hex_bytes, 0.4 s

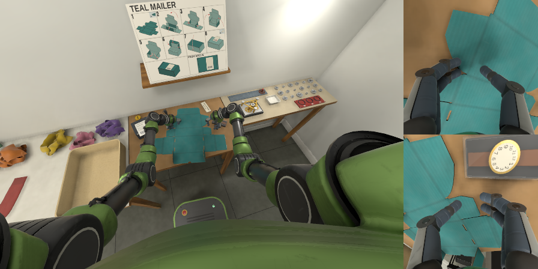R 75 814 566, -23 97 6, 94 24 -25, 34, tips 0 -26 145, 12 25 146, -12 26 147. L -199 824 580, 10 93 35, 91 -23 34, 34, tips 0 26 146, 12 -26 147, -12 -25 147. Base. Camera 851, 0 86 52, 100 0 0

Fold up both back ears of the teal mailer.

800800800800800800BB78008008008008008008008008007765676DE7FD522750B9A800800800800800800800800800800800800
